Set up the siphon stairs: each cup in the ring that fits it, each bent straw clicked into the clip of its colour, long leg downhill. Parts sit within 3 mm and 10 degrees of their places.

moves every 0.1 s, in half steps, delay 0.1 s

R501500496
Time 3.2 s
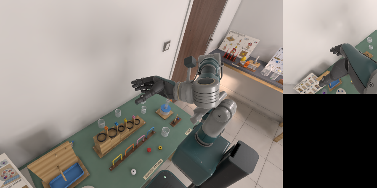C544 R505587348408534482488520597096t515488623i521606624m504606625r487607622l472604602e588588399

R501496496
R501486496e500486500
R501470496e500470500
R501456496e500458500
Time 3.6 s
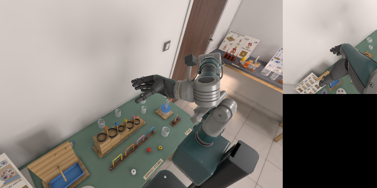C544 R505585348408534482488520597096t515488623i521606624m504606625r487607622l472604602e588587399

R501446496e500454498
R499448496e500454498
R499454496e500456498
R501458496e500458500
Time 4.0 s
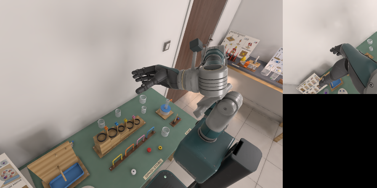C544 R505575348408534482488521597096t515488623i521606624m504606625r487607622l472604602e588578399

R501458496e500458500
R501458496e500458500
R501460496e500458500
R501458496e500458500
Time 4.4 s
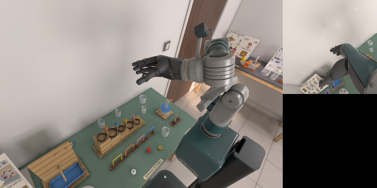C544 R505566348408534482488521597096t515488623i521606624m504606625r487607622l472604602e588569399

R501458496e500458500
R501458496e500458500
R501462496e500458502
R501472496e499460504
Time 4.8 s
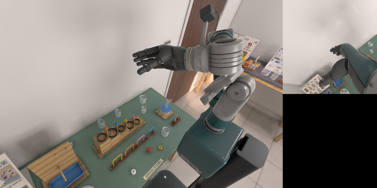C544 R505557348408534482488520597096t515488623i521606624m504606625r487607622l472604602e588561399

R499486496e499476504
hold
hold
hold
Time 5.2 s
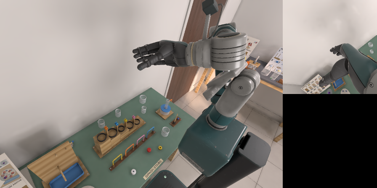C544 R505555348408534482488520597096t515488623i521606624m504606625r487607622l472604602e588555399

hold
R496502526488494505500t500502501i500498501m500498500r500498500l500499501
R487504561475486508500t500507501i500493501m500492500r500492500l500495503
R479508600462478513500t500511501i500489501m500488500r500488500l500492504
R478512618452474517500t500513501i500488500m500488500r500488500l500492504
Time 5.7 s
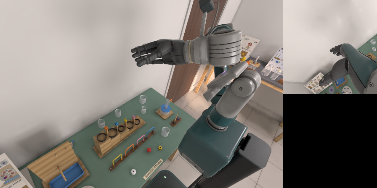C544 R504555353408530475483528595096t515491624i521603625m504604625r488604622l472603603e589559407

R481522623448472520500t500505501i500498500m500499500r500495500
R489528619445474521500t500519501i500491501m500496500r500496500l500496502
R495536610442476525500t500502500i500498500l500499500
R501538603442478527500t500512500i500492500m500495500l501498501
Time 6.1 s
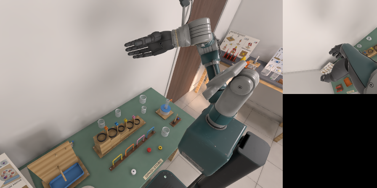C544 R500559377412504452462555574075t515503625i521593626m504595625r488593622l472595607e594583435

R507540597441480528500t500493499i500502499m500499500
R512538590441482530500t500506499i500497500m500497500
R517536581440484532500t500493499i500503500m500499500e566634533
R520530575440484532500i500502500e562618518
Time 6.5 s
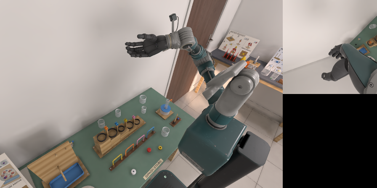C544 R502565398423465446440570540066t515508625i521588625m504591625r488591622l473592608e605613450

R524526570440484532500m500501500
R524522568440486532500
R527522567438486534500
R527518567440488534500
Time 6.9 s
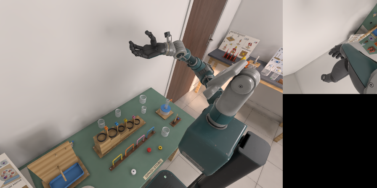C544 R507570414441429462423563503071t515504624i521590626m504590625r488591622l473593608e616635452

R527518567440488534500
R527518567439488536500
R528522569439486536500e472620464
R528526571441488537500e468614457
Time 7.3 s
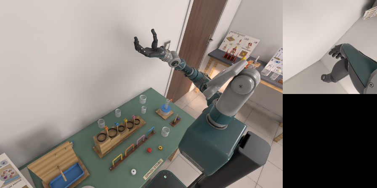C544 R514572430463407493411537473071t515504624i521590626m504590625r488591622l473593608e617656449

R529528573443488539500e468598455
R527534573443488539500e467584452
R526538570443486539500e472568456
R523544572442488541500
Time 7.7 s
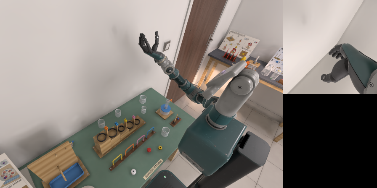C544 R521578448487406530410498456071t515504624i521590626m504590625r488591622l473593608e611677439

R521550571444488544500
R519558571448488545500
R519562571449488545500
R520564569449490545500
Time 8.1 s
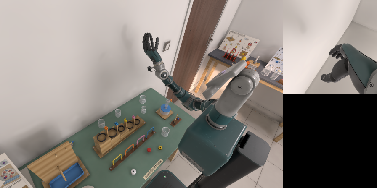C544 R526590465508424565421455458071t515504624i521590626m504590625r488591622l473593608e605688431

R516566566451490545500
R514568559456492545500
R511554546466496537500
R509538531475498527500
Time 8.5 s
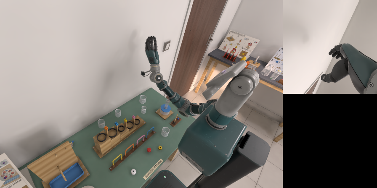C544 R531605481522455587444421474071t515504624i521590626m504590625r488591622l473593608e597695422

R505518514486498515500
R500506502
hold
hold
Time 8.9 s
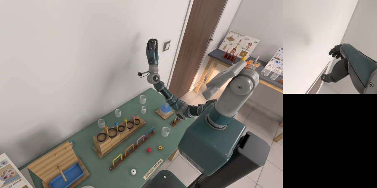C544 R533611486525469592455412483071t515504624i521590626m504590625r488591622l473593608e593697418

hold
hold
R500496494
R500494492
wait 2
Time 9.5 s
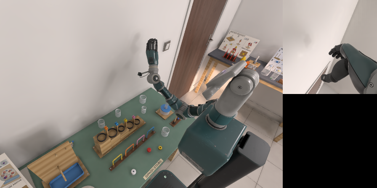C544 R532611486525469592455412483071t515504624i521590626m504590625r488591622l473593608e592697418

hold
R509516513487500517500
R519536532474500537500e472498489
R526554546465498549500e479490503
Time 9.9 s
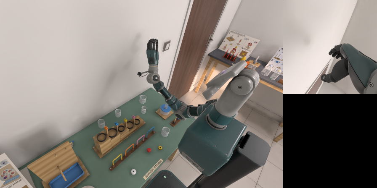C544 R534613488527477593462408488071t515504624i521590626m504590625r488591622l473593608e591697417

R530564553462500552500e487486511
R533568556458500553500e487486511
R530566551458498553500e486484513
R529564547458498553500e488484514
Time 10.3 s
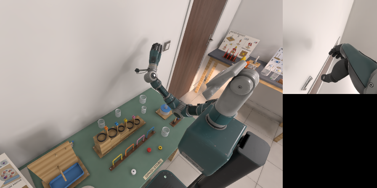C544 R540628500528514595498401515071t515504624i521590626m504590625r488591622l473593608e588695418

R530560545460500554500e491482518
R533558541460502554500e486482513
R538556538458504553500e490482516
R541556533458508553500e483482510
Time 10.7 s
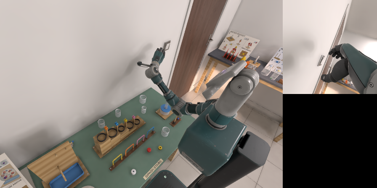C544 R546642510515549586534416542071t515504624i521590626m504590625r488591622l473593608e586692421

R544558532456512551500e488482514
R543564527457514549500e492480516
R544566523457516549500e489482512
R540568520457516549500e493482513
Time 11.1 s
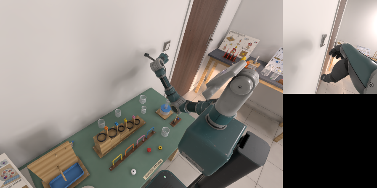C544 R554656516498575566564450559071t515504624i521590626m504590625r488591622l473593608e584688424

R535566515459518549500e498482516
R534556513464518545500e497484514
R527544507472518538500e490488508
R514524501484512523500
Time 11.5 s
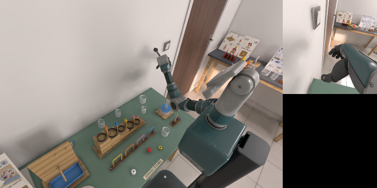C544 R561670520477586545581492558071t515504624i521590626m504590625r488591622l473593608e583685426

hold
R501498496
hold
hold
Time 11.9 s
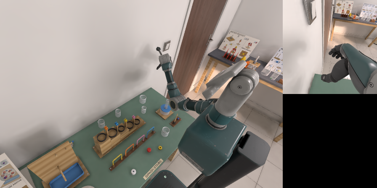C544 R562672520472586542583500555071t515504624i521590626m504590625r488591622l473593608e582684426

R500496498e531496518
Re562492534
Re578486540
R503498497e577478540
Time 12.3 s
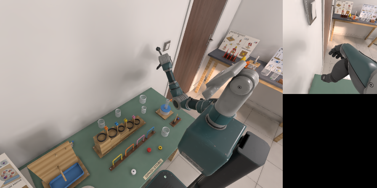C544 R562672520473586542583499555071t515504624i521590626m504590625r488591622l473593608e587684430

Re573472539
Re569466536
Re565460535
R500496498e562456532
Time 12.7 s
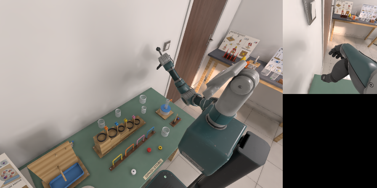C544 R562672520473587542583499555071t515504624i521590626m504590625r488591622l473593608e603679437

Re558452531
Re553448528
R501496496e549446525
Re544442523
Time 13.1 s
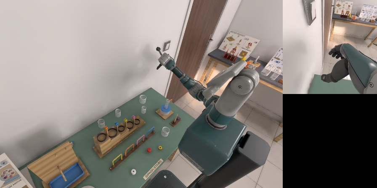C544 R562672520473587542583499555071t515504624i521590626m504590625r488591622l473593608e614669444

Re538442520
R499494498e533440517
Re527440515
Re526440513
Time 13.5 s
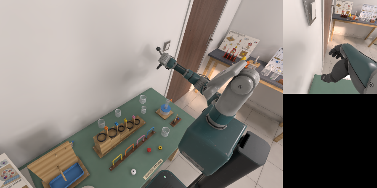C544 R562672520473587542583499555071t515504624i521590626m504590625r488591622l473593608e622657448

Re522444510
R501494496e516444508
Re513444507
R499494498502500500500e511446505
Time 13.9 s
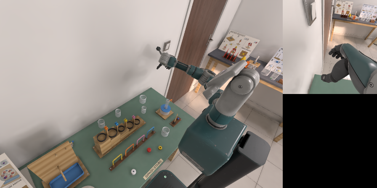C544 R562672520473587542583500555071t515504624i521590626m504590625r488591622l473593608e627645450

R500496498e505460503
Re504478501
hold
hold
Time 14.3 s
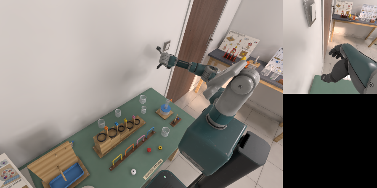C544 R562672520473586542583500555071t515504624i521590626m504590625r488591622l473593608e628637451

hold
R499498496 B500501500
B500505500
B499511500
B498519500
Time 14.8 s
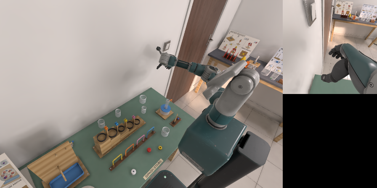C544 R562672519473586542583500555071t515504624i521590626m504590625r488591622l473593608e628637451

B498527500
B498535500
B497541500
B496547500
